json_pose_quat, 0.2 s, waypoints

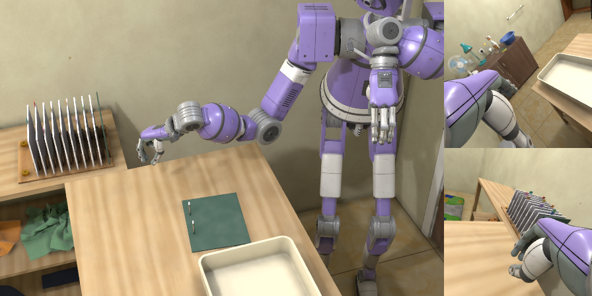R 268 -683 134, 8 -20 -98, -42 -90 15, 14, tips 15 33 124, 24 62 125, 7 62 125, -10 40 66. L 480 -66 426, 0 0 -100, -100 0 0, 96, tips 15 12 123, 21 -106 124, 4 -106 125, -13 -107 122. Base. Camera 1772 -333 1378, -78 -7 -62, -6 100 -4
{"right": {"position": [0.268, -0.683, 0.134], "rotation": [0.089, 0.972, -0.208, 0.061], "gripper": 0.014, "thumb": [0.015, 0.033, 0.124], "index": [0.024, 0.062, 0.125], "middle": [0.007, 0.062, 0.125], "ring": [-0.010, 0.040, 0.066]}, "left": {"position": [0.480, -0.066, 0.426], "rotation": [0.001, 0.707, -0.707, 0.001], "gripper": 0.096, "thumb": [0.015, 0.012, 0.123], "index": [0.021, -0.106, 0.124], "middle": [0.004, -0.106, 0.125], "ring": [-0.013, -0.107, 0.122]}, "base": [0.000, 0.000, 0.000]}

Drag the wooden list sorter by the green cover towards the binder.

{"right": {"position": [0.186, -0.748, 0.156], "rotation": [0.133, 0.984, -0.107, 0.046], "gripper": 0.017, "thumb": [0.015, 0.031, 0.124], "middle": [0.007, 0.063, 0.125]}, "left": {"rotation": [0.000, 0.707, -0.707, 0.000]}}
